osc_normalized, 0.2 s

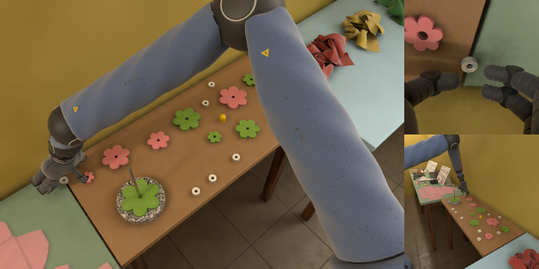R 867 -593 24, 43 -7 -90, 50 85 17, 28, tips 0 -26 158, 15 25 160, -15 25 160. Base. Camera 378 -192 893, 8 -57 -82, -99 -13 0

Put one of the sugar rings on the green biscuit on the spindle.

[0.003, -0.002, -0.022, 0.000, 0.000, 0.000, 0.62, 0.000, 0.000, 0.000, 0.000, 0.000, 0.000, 0.000, 0.000, 0.000, 0.000, 0.000, 0.000]
